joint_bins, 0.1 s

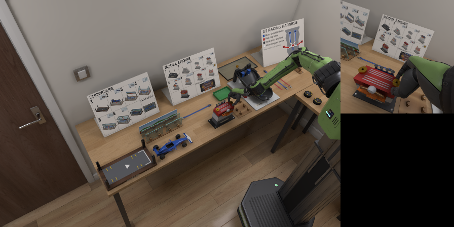R joints -42 60 99 -44 125, 303 -525 147, 29 10 -95, 32 -95 0, 16, tips 16 26 124, 15 69 126, 7 44 66, -10 41 59. Torso joints 913. Base. Camera 924 547 1447, -12 -63 -77, -98 20 0

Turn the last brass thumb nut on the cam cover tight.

125 133 125 140 118 26 128 128 128 128 128 128 128 128 128 128 128 128 128 128 128 128
